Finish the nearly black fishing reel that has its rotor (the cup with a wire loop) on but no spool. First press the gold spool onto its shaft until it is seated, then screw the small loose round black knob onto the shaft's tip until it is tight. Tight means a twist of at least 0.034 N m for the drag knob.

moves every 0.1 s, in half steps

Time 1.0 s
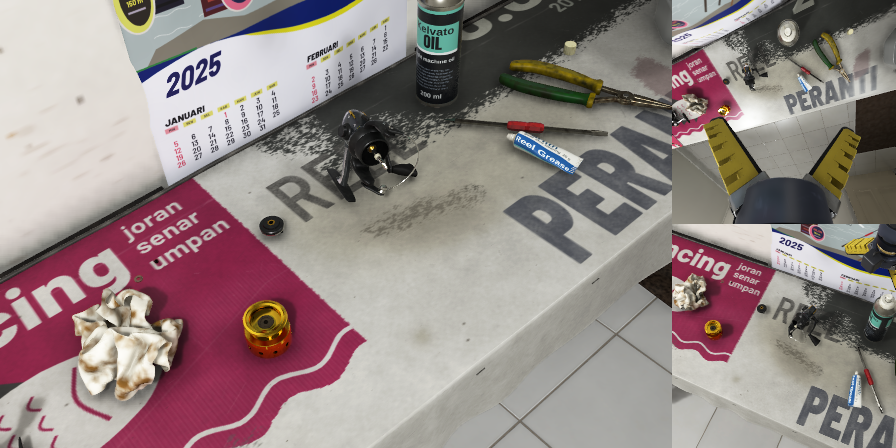C547 R533552413492600504597507523088e577487434

R500500500500500500471
R495506495498504501500
R488514484493508502500
R474528466486514505500
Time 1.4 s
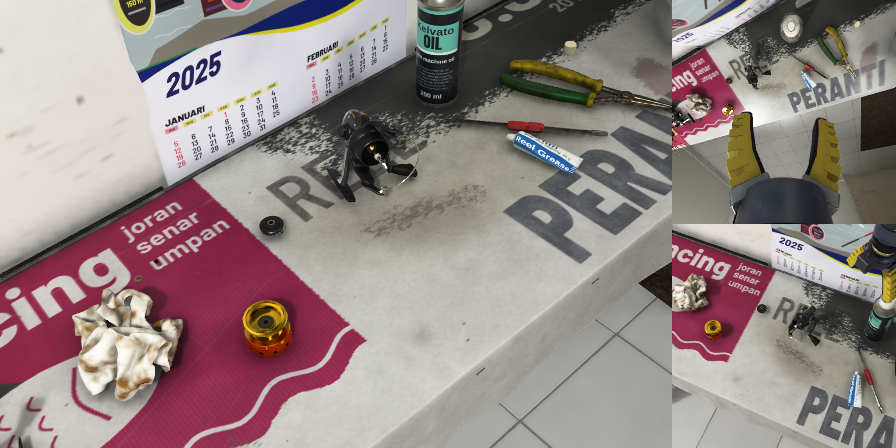C547 R531554411491600501598509518061e575488434

R460542448479524509500
R451554436474530512500
R448560431472532511500
R446560428470532513500
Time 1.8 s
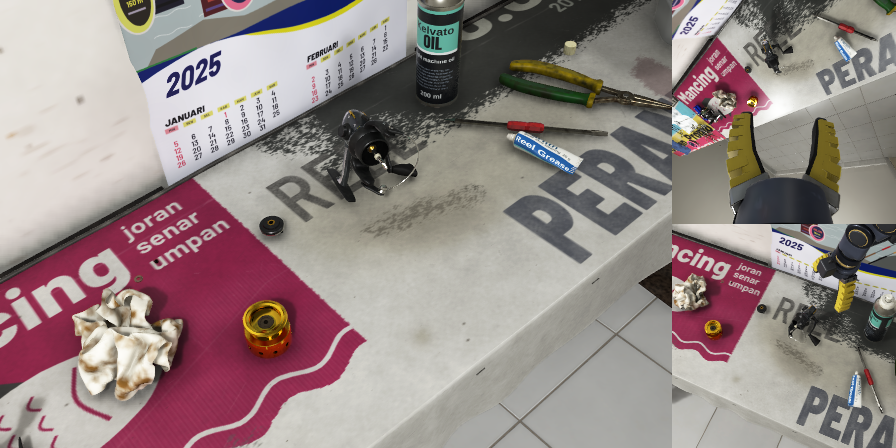C547 R520566397481597485598518494060e568496429

R444562428470534513500
R444560428470534513500
R445562426469534515500
R444560428469534515500
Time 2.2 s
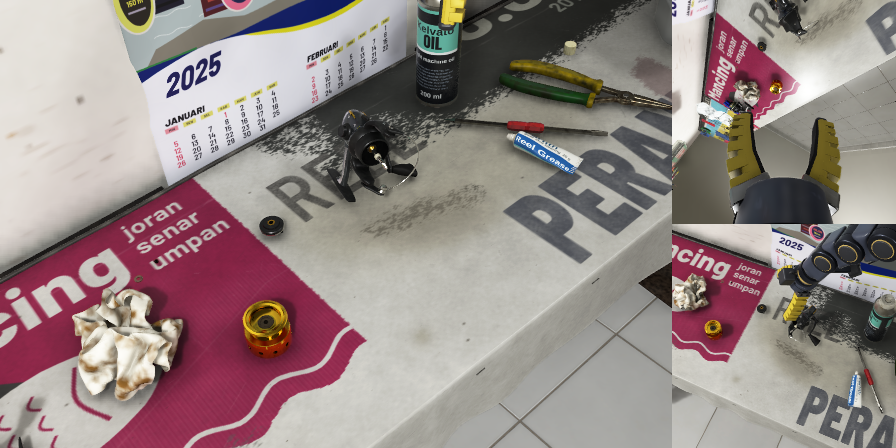C547 R508579381466589471591523465060e560508421

R444562428468534512500
R442560429470534513500
R442560429469534515500
R445560432469530515500
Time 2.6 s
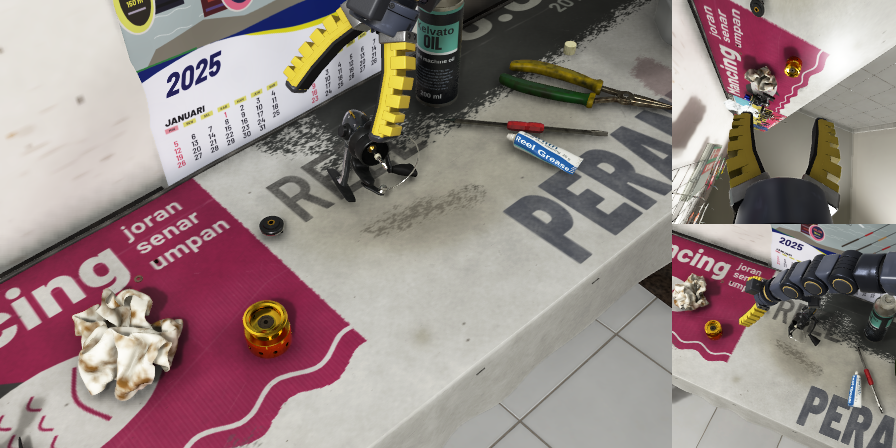C547 R496592366450578462577520439060e554525411

R454560439472528511500
R462566449475526508500
R470574463475520508500
R475584475476516506500
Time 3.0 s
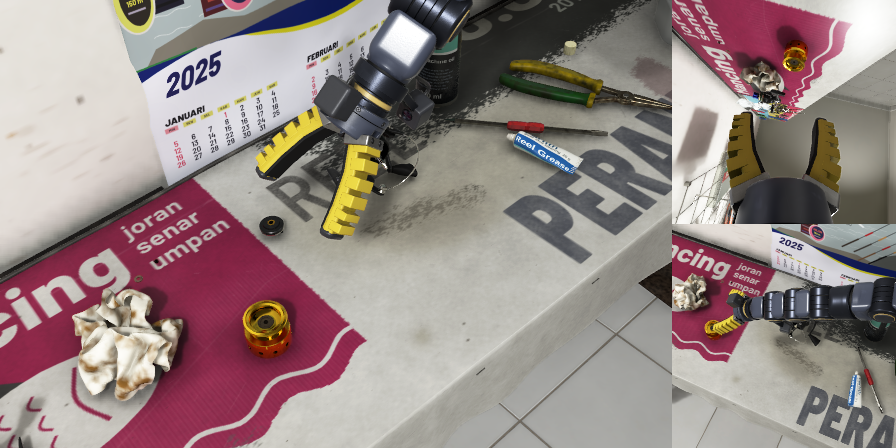C547 R488607356439567458565511424060e548545406

R484588483478512505500
R488588489478512505500e480622528
R490568491483510504500e488600524
R491544494487506503500e494572517
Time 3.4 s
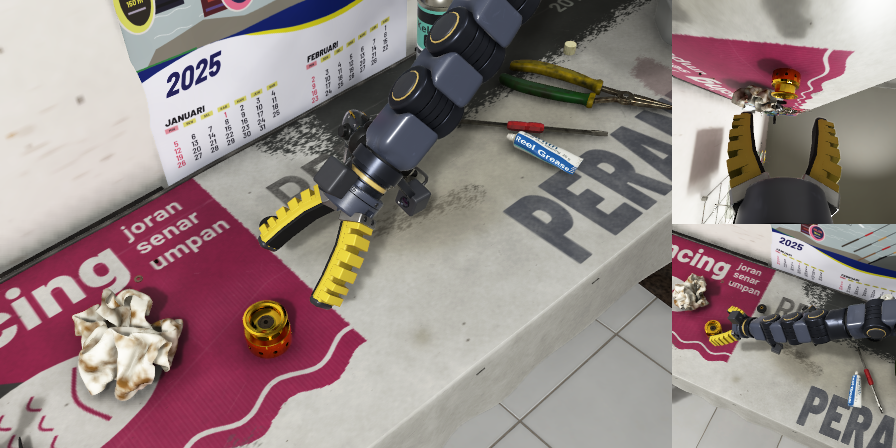C547 R486624353435560454559502419060e544569410

R494522500e496540514
R497500503500500500500
hold
hold
R495500505
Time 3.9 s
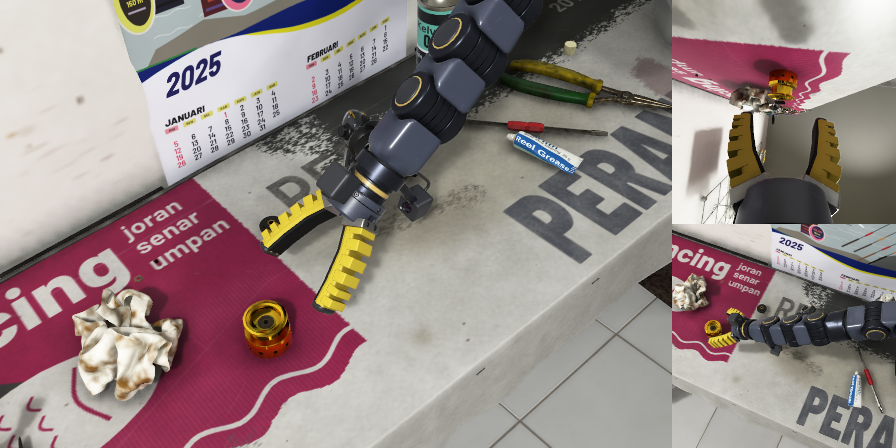C547 R487624352435560454559501419060e545570410

hold
R503500495
R505502487
R506506483
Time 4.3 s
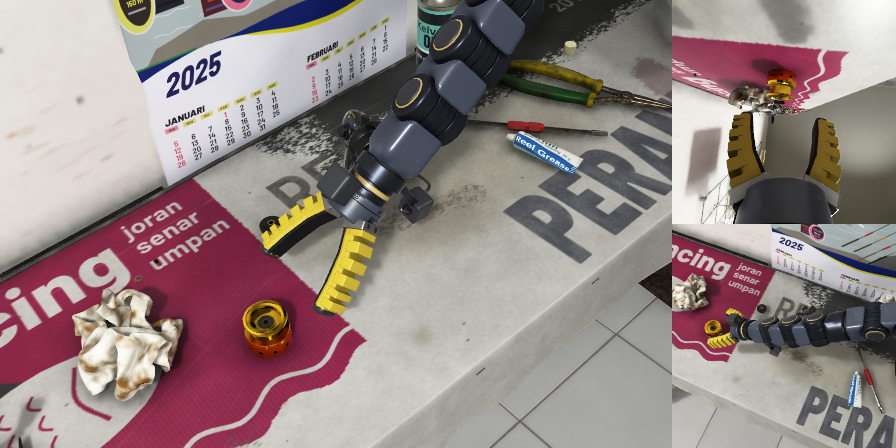C547 R487624351435560454559501419060e545571409

R504506486
hold
hold
hold
hold
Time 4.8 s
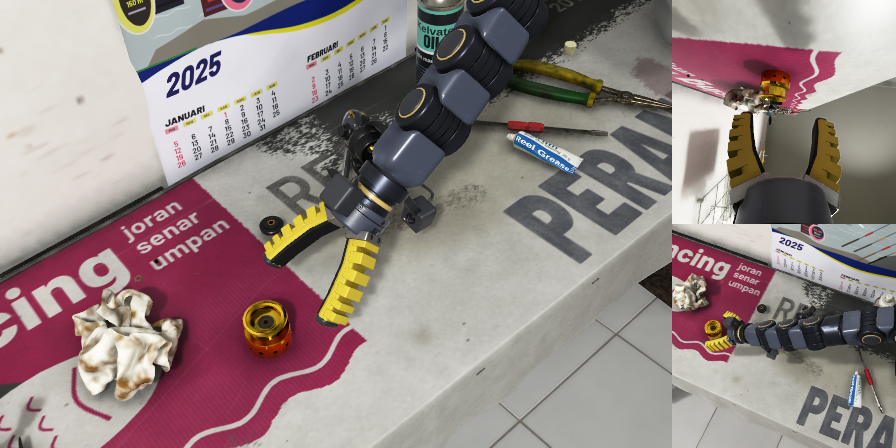C547 R487625350435560454559501419060e545572408

R495504503501498498500
R491508504
R484512504501496496500
R478516505502496494500e488498484
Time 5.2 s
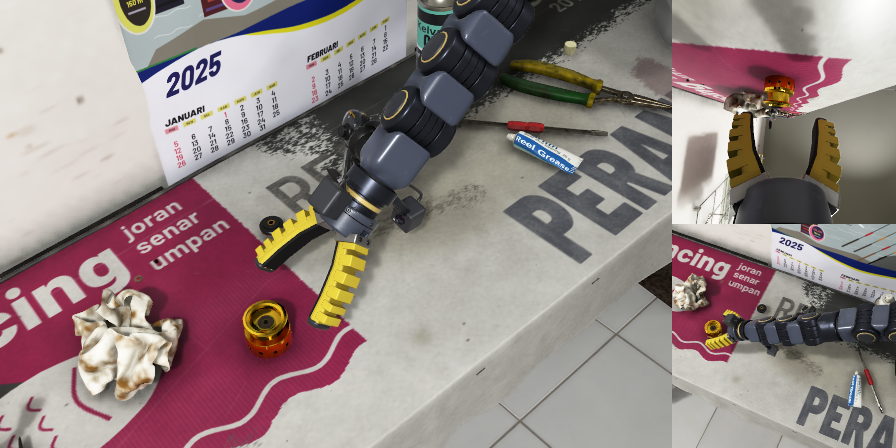C547 R485627350437562453561501421060e544571406

R475516500e488520491
R473522491501498498500e489554503
R477522486e495576505
R483516487
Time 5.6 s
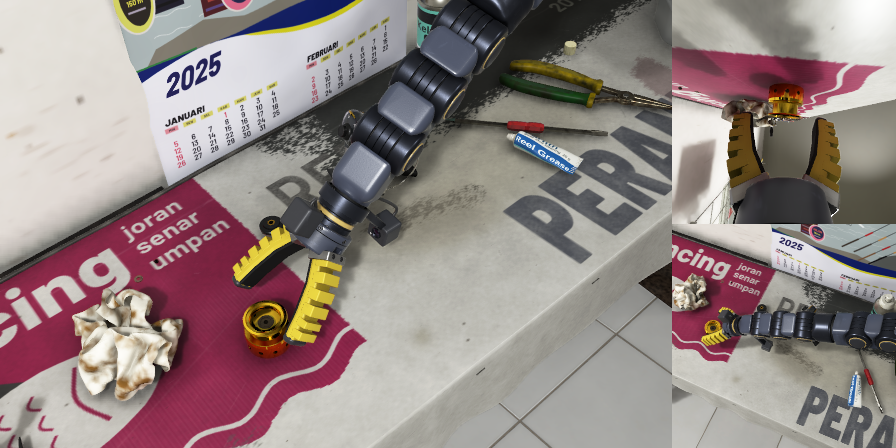C547 R479631349439563453561500421060e541581406

R492512492500498500500
R495508495
hold
R499498498
